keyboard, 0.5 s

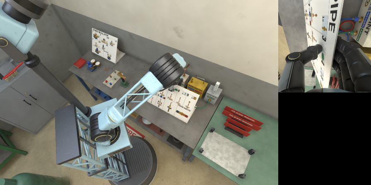R 126 1116 729, -3 100 -5, 58 6 81, 0, tips 0 -17 174, 30 5 176, 0 4 177, -30 4 177. Base. Camera 1344, -13 84 53, 99 15 0

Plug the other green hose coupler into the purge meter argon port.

> d5 w14 i4 e1 l3 thumb 0 4 -3 index 0 -2 -1 middle 0 -4 -1 ring 0 -3 -2
